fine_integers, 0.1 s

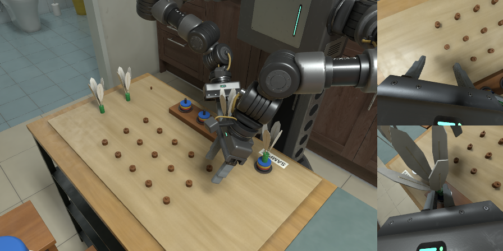R 455 118 78, 38 65 -66, 86 -50 0, 15. L 616 247 96, 36 -21 -91, -50 -87 0, 70. Base. Camera 969 605 648, -47 -61 -64, -80 61 0
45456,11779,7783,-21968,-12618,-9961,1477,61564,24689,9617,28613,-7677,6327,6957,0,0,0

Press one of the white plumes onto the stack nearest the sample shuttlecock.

45479,11794,6284,-22054,-12692,-9756,3,61689,24728,9508,28608,-7677,6314,6957,-3,0,1
